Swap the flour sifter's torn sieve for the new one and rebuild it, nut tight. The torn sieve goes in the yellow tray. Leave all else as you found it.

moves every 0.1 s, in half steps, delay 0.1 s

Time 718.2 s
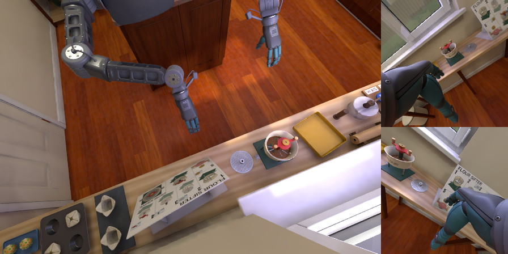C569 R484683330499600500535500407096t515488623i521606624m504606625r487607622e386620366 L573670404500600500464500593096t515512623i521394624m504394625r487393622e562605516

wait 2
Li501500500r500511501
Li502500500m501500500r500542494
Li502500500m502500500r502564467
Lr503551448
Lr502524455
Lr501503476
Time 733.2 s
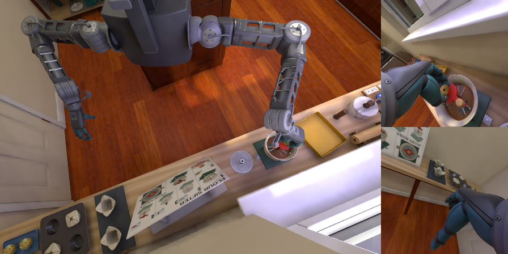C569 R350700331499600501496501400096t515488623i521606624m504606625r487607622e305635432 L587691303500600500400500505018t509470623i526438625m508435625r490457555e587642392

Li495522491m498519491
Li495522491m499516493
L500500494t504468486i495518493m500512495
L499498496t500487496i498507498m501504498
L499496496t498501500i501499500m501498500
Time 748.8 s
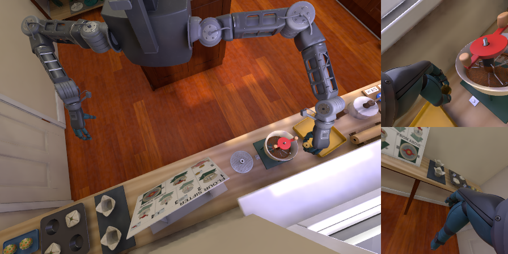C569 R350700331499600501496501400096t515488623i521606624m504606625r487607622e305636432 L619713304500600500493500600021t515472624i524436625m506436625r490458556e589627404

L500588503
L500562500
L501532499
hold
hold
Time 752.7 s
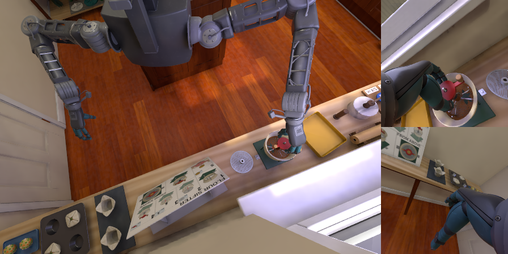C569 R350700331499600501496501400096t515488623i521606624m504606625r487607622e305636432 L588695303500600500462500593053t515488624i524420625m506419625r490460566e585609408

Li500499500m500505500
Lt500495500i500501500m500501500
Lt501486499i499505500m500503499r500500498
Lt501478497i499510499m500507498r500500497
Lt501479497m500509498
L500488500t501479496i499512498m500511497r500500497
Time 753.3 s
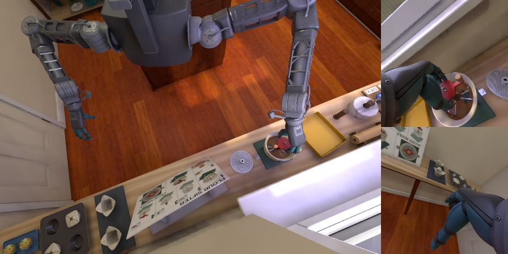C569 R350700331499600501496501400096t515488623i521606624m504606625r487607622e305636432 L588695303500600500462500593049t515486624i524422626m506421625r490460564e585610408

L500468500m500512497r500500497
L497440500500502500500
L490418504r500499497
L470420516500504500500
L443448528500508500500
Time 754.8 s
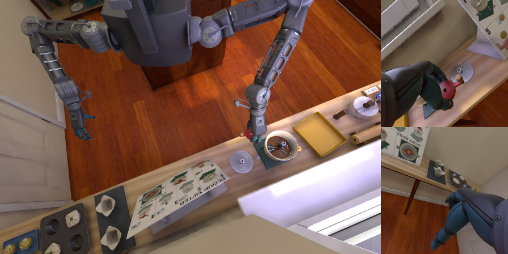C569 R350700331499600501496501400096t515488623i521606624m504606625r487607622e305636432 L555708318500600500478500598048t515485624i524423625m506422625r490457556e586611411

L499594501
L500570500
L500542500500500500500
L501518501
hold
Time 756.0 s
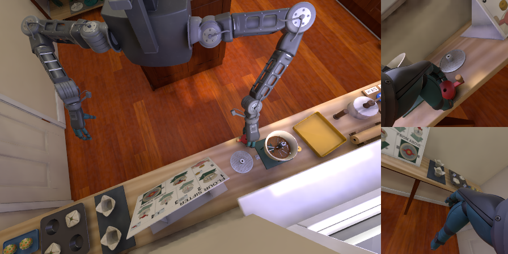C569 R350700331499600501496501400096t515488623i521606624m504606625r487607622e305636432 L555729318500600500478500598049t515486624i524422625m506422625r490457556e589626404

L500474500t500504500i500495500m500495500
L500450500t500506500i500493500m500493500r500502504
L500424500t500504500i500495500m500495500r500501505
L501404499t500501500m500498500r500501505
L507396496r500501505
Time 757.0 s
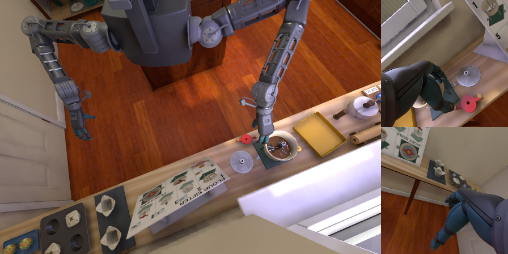C569 R350700331499600501496501400096t515488623i521606624m504606625r487607622e305636432 L563696315500600500475500597062t515492624i524415625m506415625r490460566e583604414

L589458456500488500500
L586470459500488500500
L571484466500492500500
L549492476500496500500
L527498487
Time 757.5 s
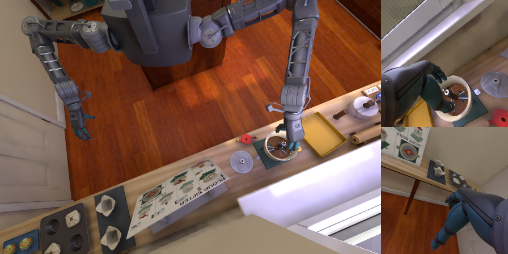C569 R350700331499600501496501400096t515488623i521606624m504606625r487607622e305636432 L584686304500600500465500594062t515492624i524415625m506415625r490459566e583604411

hold
L501500499
hold
hold
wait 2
L500516500t500495500i499505500m500505500
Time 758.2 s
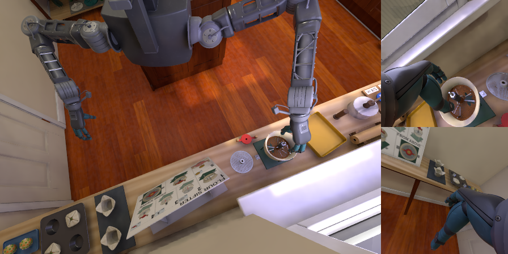C569 R350700331499600501496501400096t515488623i521606624m504606625r487607622e305636432 L588686303500600500465500594062t515492624i524415625m506415625r490459566e584605410

L500534500
L499552501i500505500m500505500
L499560501t500496500i500505500m500505500
L500554500t500496500i500505500m500505500
L500540500t500496500i500505500m500505500
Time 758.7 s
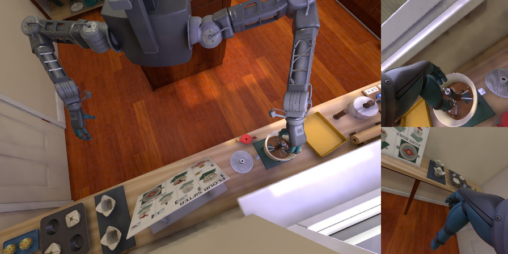C569 R350700331499600501496501400096t515488623i521606624m504606625r487607622e305636432 L588695303500600500465499594051t515487624i524420625m506421626r490459566e585609408

L500520500t500496500i500505500m500505500
Lt500496500i500505500m500505500
Lt500496500i500505500m500505500
Lt500496500i500505500m500505500
Lt500496500i500505500m500505500
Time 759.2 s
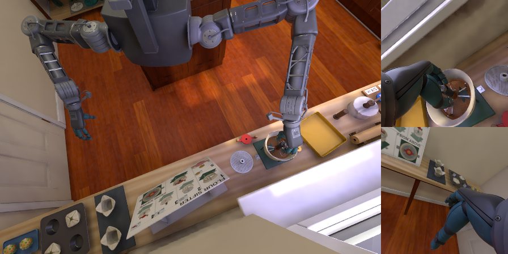C569 R350700331499600501496501400096t515488623i521606624m504606625r487607622e305636432 L588701303500600500465500594037t515481624i524429625m506429626r490459566e586612407

Lt500495500i500505500m500505500
Lt500495500i500505500m500506500
Lt500495500i500505500m500506500
Lt500495500i500506500m500506500
Lt500495500i500506500m500506500
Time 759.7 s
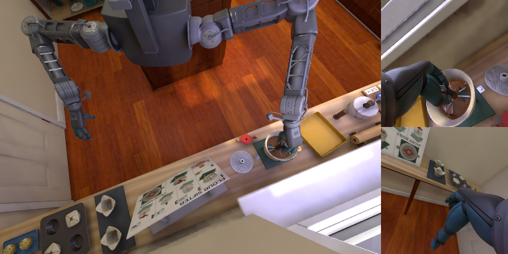C569 R350700331499600501496501400096t515488623i521606624m504606625r487607622e305636432 L588701303500600500465500594022t515474625i524436626m506437626r490459566e586612407

Lt500495500i500506500m500501500
Lt500499499i500502499m500502499
Lt500493498i499504498m500504498r500500499
Lt501488497i499506498m500507497r500500497
Lt501485496i498508497m500508496
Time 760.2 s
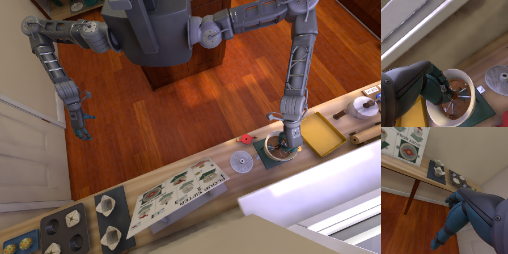C569 R350700331499600501496501400096t515488623i521606624m504606625r487607622e305636432 L588700302500600500465500594016t515471624i524440626m506440626r490459566e586612407

Lr500500497
L500496500i498509497m500509497r500500497
L500476500
L500450500r500500497
L500420500
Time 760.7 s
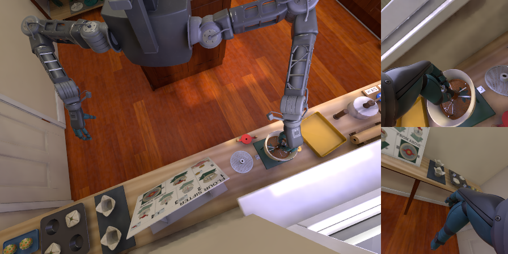C569 R350700331499600501496501400096t515488623i521606624m504606625r487607622e305636432 L588699302500600500465500594014t515470624i524440625m507441626r490459561e586611407

L501400501m499508496r500499497
L504390504500502500500
L508394511500506500500
L525418534500514500500t502485496i499508498r500499498
L541452558500522500500
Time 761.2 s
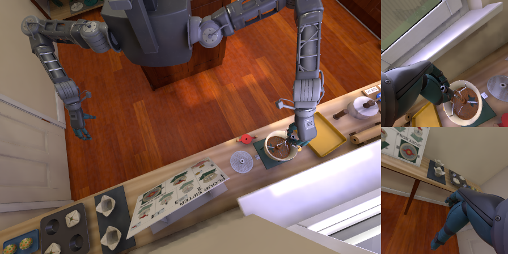C569 R350700331499600501496501400096t515488623i521606624m504606625r487607622e305636432 L588674304500600500466500594014t515470624i524441625m506442625r490458557e582601414

L551502573500528500500
L551544576500530500500
L548570574501532501500
L547576569501532501500
L545580565500530500500
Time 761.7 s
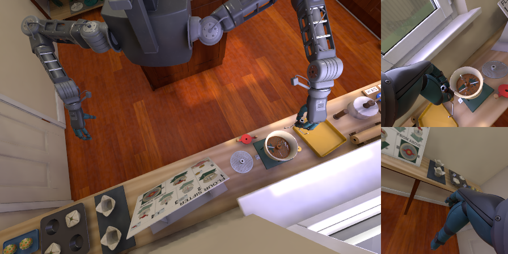C569 R350700331499600501496501400096t515488623i521606624m504606625r487607622e305636432 L601678323499600500493500600014t516470625i524441626m506442625r490458556e581608432

L540584559501526499500
L524598538501518499500
L510608516
L503612503
L500608500
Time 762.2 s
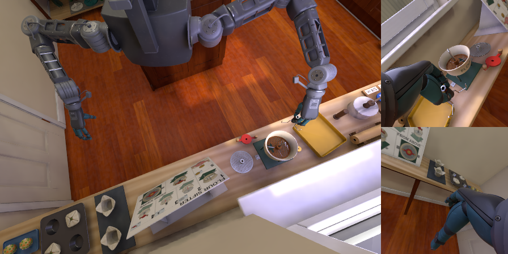C569 R350700331499600501496501400096t515488623i521606624m504606625r487607622e305636432 L608700333499600500509500600014t516470625i524441626m506442625r490458556e583617433

L499588501
L500562500
L501532501
L501510501
hold
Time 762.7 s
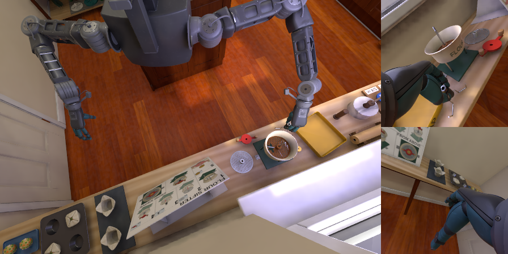C569 R350700331499600501496501400096t515488623i521606624m504606625r487607622e305636432 L608720333500600501508499600014t516470625i524441626m506442625r490458556e586624427

L500498500500502500500
Li498508497m500506498r500499500
hold
Lt501488497i499506498m500505498
L499502499t500496499i500502499m500502499
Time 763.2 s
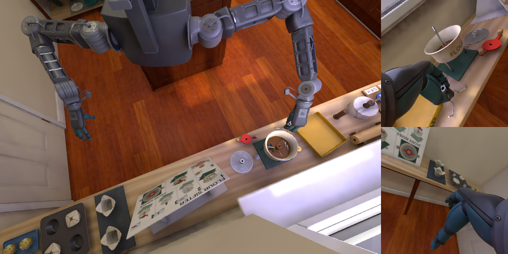C569 R350700331499600501496501400096t515488623i521606624m504606625r487607622e305636432 L608720333500600500509500600014t516470625i524441626m507441626r490457556e586624427

Lt500501500i500499500m500499499r500501500
Lt500503500i500497500m500497499
L500494500t500505500i500495500m500495500
L500472500t500516499i500481499m499481499r500502504
L500446500t500512500i500484500m500484500r500501505
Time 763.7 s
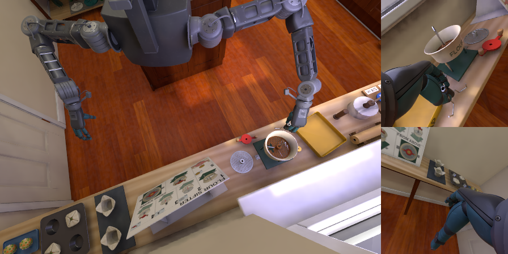C569 R350700331499600501496501400096t515488623i521606624m504606625r487607622e305636432 L608720333500600501509500600020t515473625i524438626m507438625r490458556e586624427

L500418497500496500500t500507500i499489500m500489500r500500507
L496404490500492500500i499498500r500501506
L480408466500482500500t500499500r500501505
L460424441500472500500
L448436425500466500500e493430448
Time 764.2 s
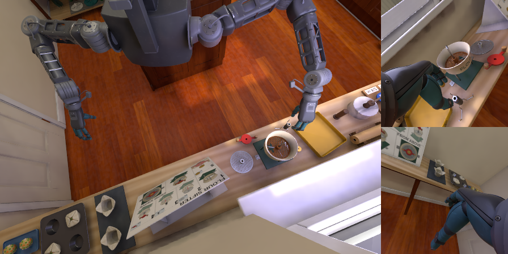C569 R350700331499600501496501400096t515488623i521606624m504606625r487607622e305636432 L607700331500600500502500600047t515484625i523423626m506422625r490460565e583615431

L445444419500462500500
L442456417499462501500
L441468415499466501500
L452482429499474501500
L466492449499484501500
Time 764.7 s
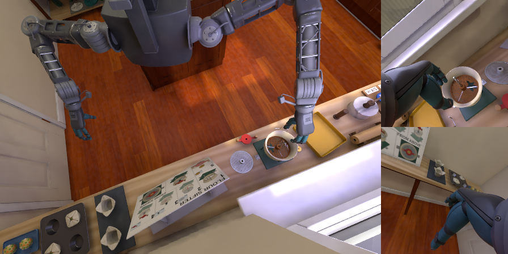C569 R350700331499600501496501400096t515488623i521606624m504606625r487607622e305636432 L592687310500600501472499596046t515484624i523423626m507422625r490460566e582603416

L483496475500492500500
L493498490
hold
hold
hold
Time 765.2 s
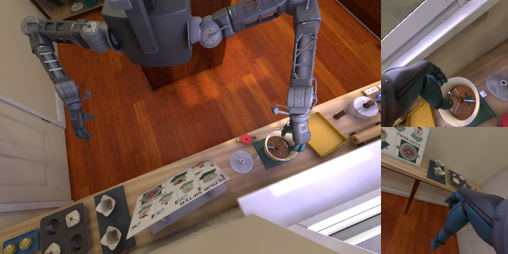C569 R350700331499600501496501400096t515488623i521606624m504606625r487607622e305636432 L588686303500600501464499593046t515484624i523423626m507422625r490460566e584607411

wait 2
L500516500t500495500i500505500m500505500
L500534500
L500558500t500495500i500506500m500505500
L500572500t500496500i500506500m500505500
L499580501t500496500i500506500m500505500
